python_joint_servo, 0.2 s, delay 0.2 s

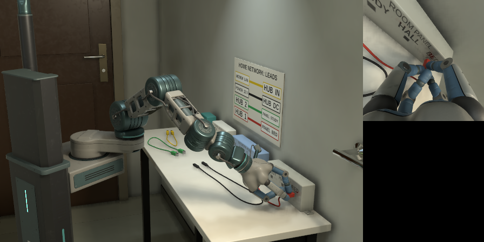R joints 58 43 53 77 -42 15 47, 246 -734 50, 56 -52 -65, -60 -79 12, 1, tips 0 -9 156, 22 0 158, 0 12 159, 12 0 137. Torso joints 538. Base. Camera -937 -1352 666, 72 63 -28, 66 -75 0
arm.servo_j([1.019, 0.757, 0.922, 1.338, -0.738, 0.255, 0.822])
arm.gripper.move(0.001)
arm.move_thumb(0.000, -0.009, 0.156)
arm.move_index(0.022, 0.000, 0.158)
arm.move_middle(0.000, 0.012, 0.159)
arm.move_ring(0.012, 0.000, 0.137)
torso.move(0.538)
base.move(0.000, 0.000, 0.000)

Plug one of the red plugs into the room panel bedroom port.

arm.servo_j([1.013, 0.727, 0.947, 1.303, -0.729, 0.229, 0.836])
arm.gripper.move(0.000)
arm.move_thumb(0.000, -0.006, 0.158)
arm.move_middle(0.000, -0.005, 0.150)
arm.move_ring(0.012, 0.000, 0.138)
base.move(0.000, 0.000, 0.001)
